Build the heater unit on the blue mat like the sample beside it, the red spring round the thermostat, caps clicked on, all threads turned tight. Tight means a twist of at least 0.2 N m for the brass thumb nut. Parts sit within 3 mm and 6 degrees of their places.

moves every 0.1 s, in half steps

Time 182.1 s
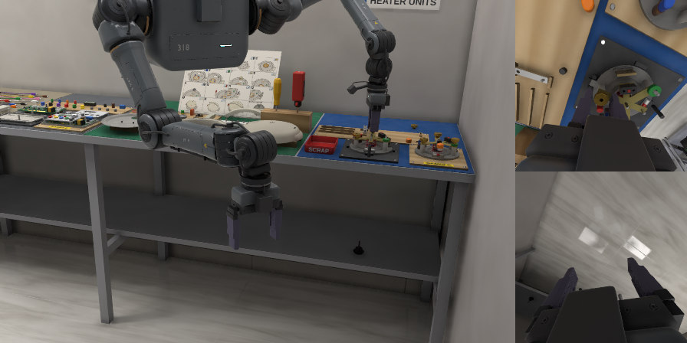C519 R498635515500600500414500449094e436588581 L600617694500600500504500400033e566494735

L500500500500570500500
L500500500500610500500
L500500498500618500500
L500500500500616500500
L500500500500616500500
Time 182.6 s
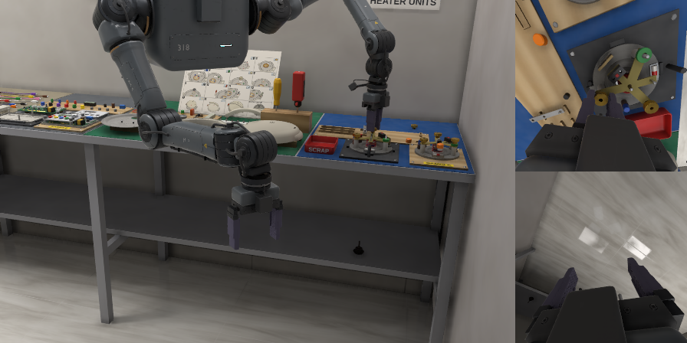C519 R498635515500600500414500449094e436588581 L600617694501600500423500436025e568491732

L500500500500618500500
L500500500500618500500e504492490
L500500500500616500500
L498500500500616500500
L498500500500618500500
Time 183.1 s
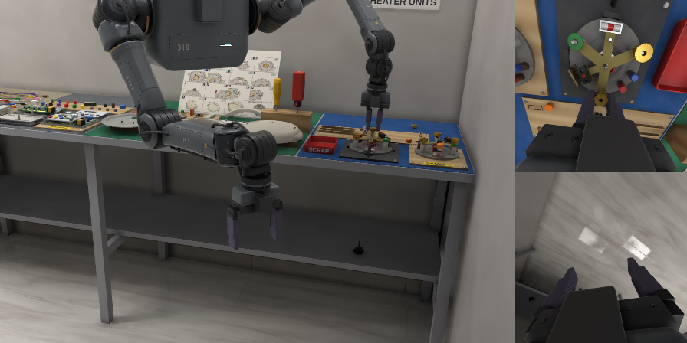C519 R498635515500600500414500449094e436588581 L600617694500600499409501541025e569487729

L498500500500618502500
L498500500500618502500
L498500500500616500500
L498500500500616500500
L498500500500616500500
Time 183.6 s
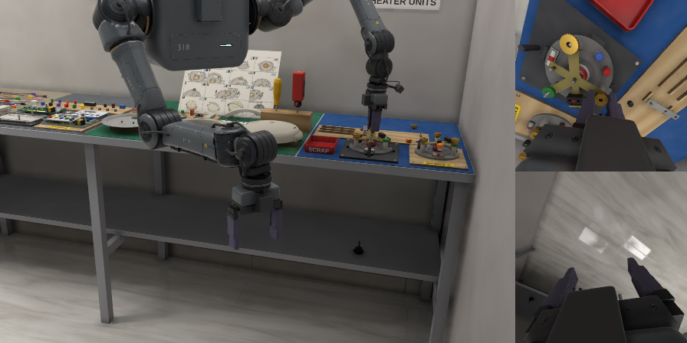C519 R498635515500600500414500449094e436588581 L600617694500600499497501600025e571484724

L498500500500618500500
L498500500500618502500
L498500500500618502500
L498500500500618500500
L498500500500616500500e505492482
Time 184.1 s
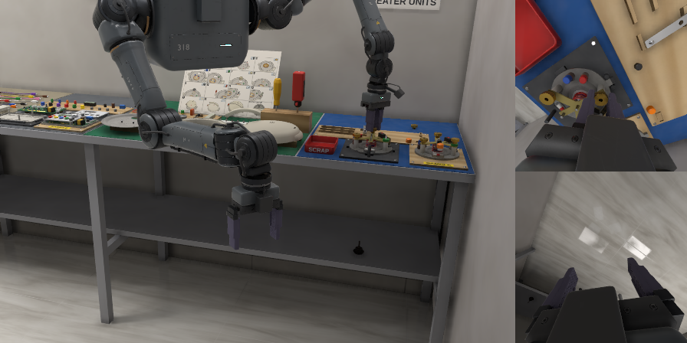C519 R498635515500600500414500449094e436588581 L600617694500600500583500555025e573480717

L500500500500616500500
L500500500500618500500
L500500500500618500510
L500500500500616500508
L500500500500608500500
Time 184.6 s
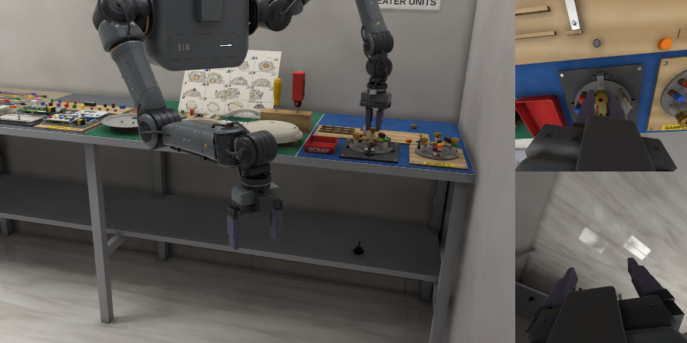C519 R498635515500600500414500449094e436588581 L600617694500600500580500440026e575477711

L500500500500568500500
L500500500
hold
L500500500502500500500
hold
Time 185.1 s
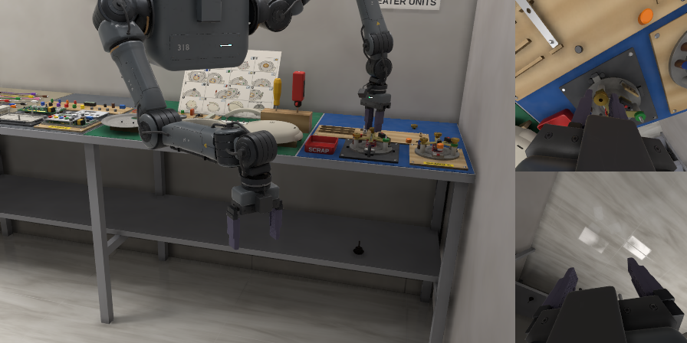C519 R498635515500600500414500449094e436588581 L600617694500600500558500419033e575476708

hold
hold
L500500502500450500500
L500500500500400500500
L500500500500384500500
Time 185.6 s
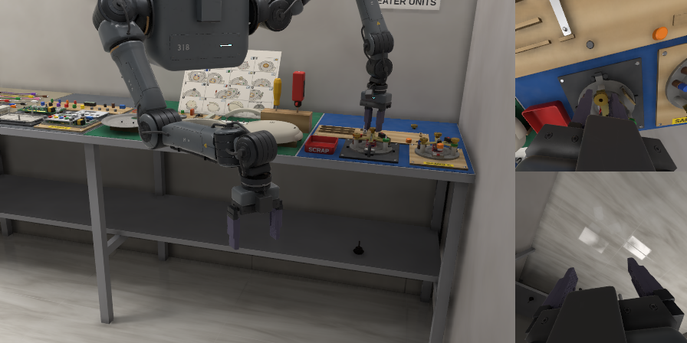C519 R498635515500600500414500449094e436588581 L600617694500600501584500446033e575478711

L500500500500384500500
L500500500500384498500
L500500500500384498500
L500500500500382500500
L500500500500382500500
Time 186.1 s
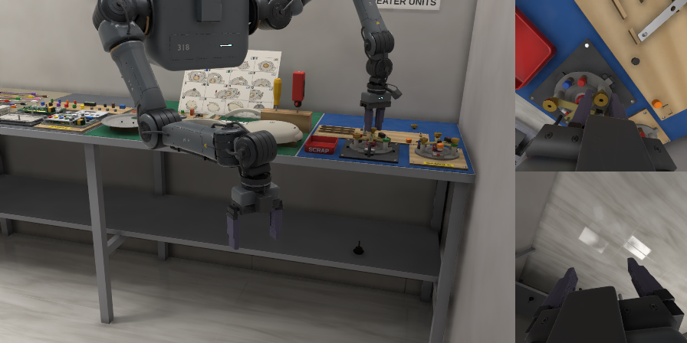C519 R498635515500600500414500449094e436588581 L600617694500600500585500552033e573481719

L500500500500384500500
L500500500500384500500
L500500500502382500500
L500500500502384500500
L500500500500384498500
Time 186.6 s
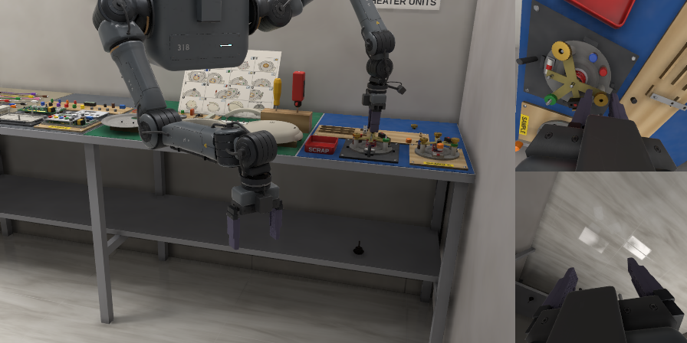C519 R498635515500600500414500449094e436588581 L600617694499600500490500600033e571484724

L500500500500382498500
L500500500500382500500
L500500500500384500500
L500500500500384500500
L500500500500384500500
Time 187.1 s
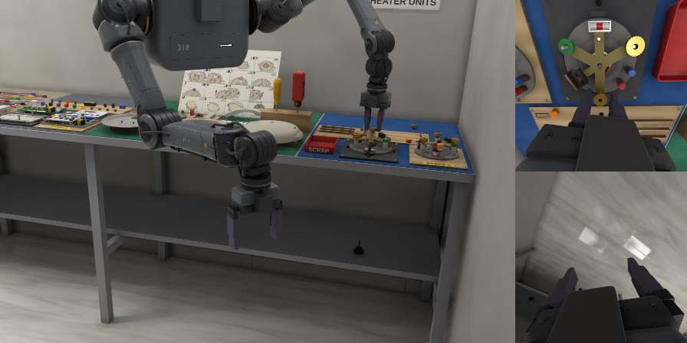C519 R498635515500600500414500449094e436588581 L600617694500600499411500545033e569488729

L500500500502384500500
L500500500502382500500
L500500500500382500500
L500500500500384500500e493518518
L500500500500384500500
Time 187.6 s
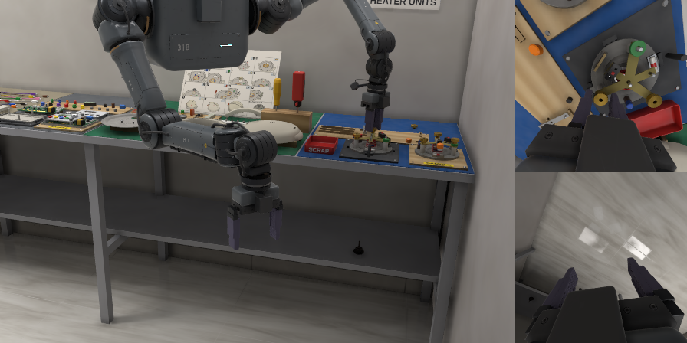C519 R498635515500600500414500449094e436588581 L600617694500600500428500431033e568492733

L500502500500384500500
L500502500500382500500
L500500500500400500481
L500498500500484500500
L500500500500570500500
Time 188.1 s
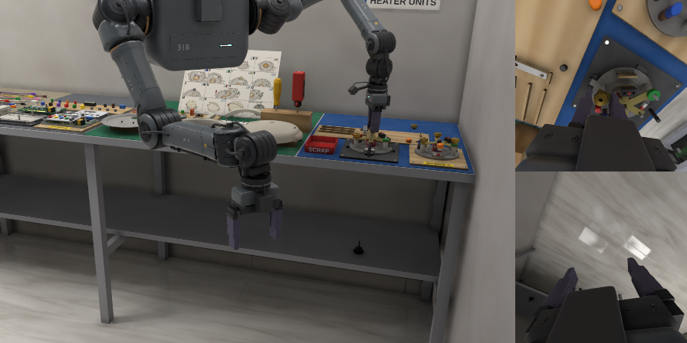C519 R498635515500600500414500449094e436588581 L600617694500600500499500400033e567494735

L500500500500610500500
L500500500500616500500
L500500500500616500500
L500500500500618500500
L500500498500618500500e502492492
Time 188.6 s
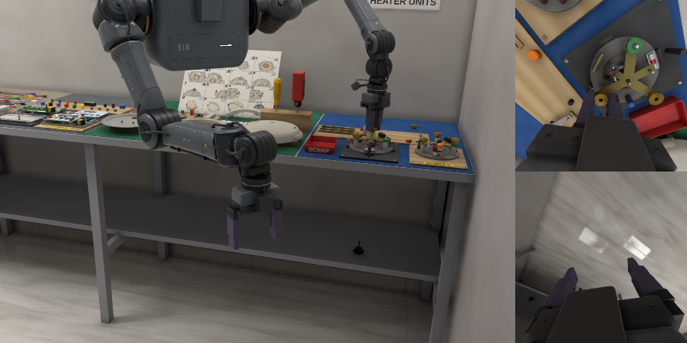C519 R498635515500600500414500449094e436588581 L600617694500600500411500454024e568490731

L500500498500616500500
L498500500500616502500
L498500500500618502500
L498500500500618500500
L498500500500616500500
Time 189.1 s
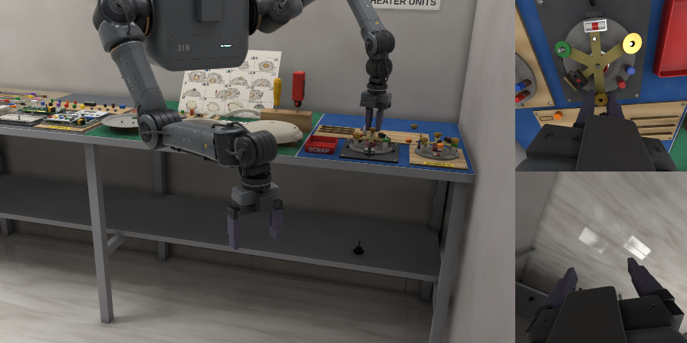C519 R498635515500600500414500449094e436588581 L600617694501600500420500560024e569487728

L498500500500618502500
L498500500500618502500
L498500500500616502500
L498500500500616502500
L498500500500618502500
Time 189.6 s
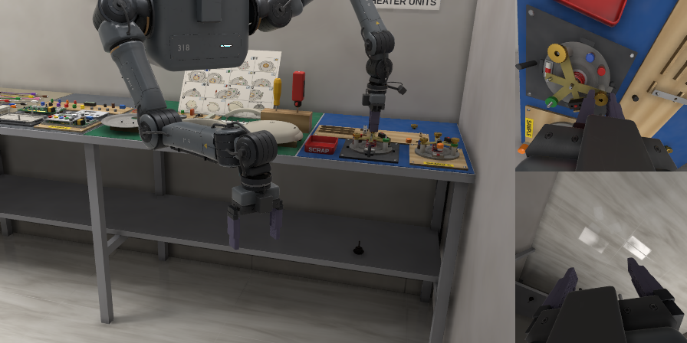C519 R498635515500600500414500449094e436588581 L600617694500600500508500600024e571483723

L498500500500618500500
L498500500500616500500
L498500500500616502500
L498500500500618502500e507490482
L500500502500618500500
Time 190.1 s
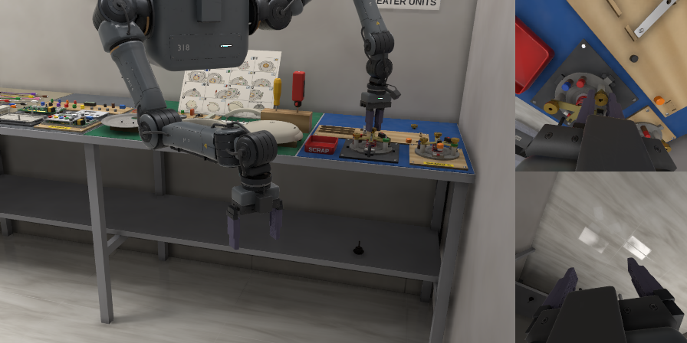C519 R498635515500600500414500449094e436588581 L600617694500600500597500525024e573480717

L500500502500616502500
L500500502500616502510
L500500500500618500509
L500500500502600500500
L500500500502518502500
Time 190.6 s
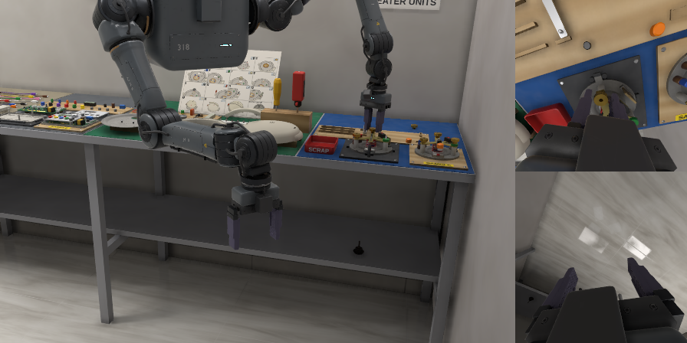C519 R498635515500600500414500449094e436588581 L600617694501600500568500427033e575477710

L500500500500430502500
L500500502500390500500
L500500500500382498500
L500500500500382498500
L500500500500384500500
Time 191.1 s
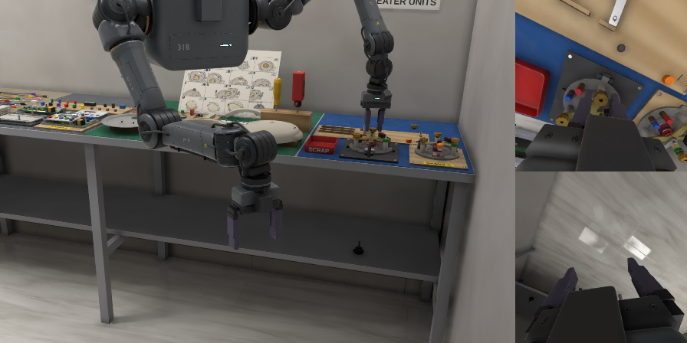C519 R498635515500600500414500449094e436588581 L600617694500600500600500510033e573480716

L500500500500384500500
L500500500500382500500
L500500500500382500500
L500500500502384500500
L500500500502384500500
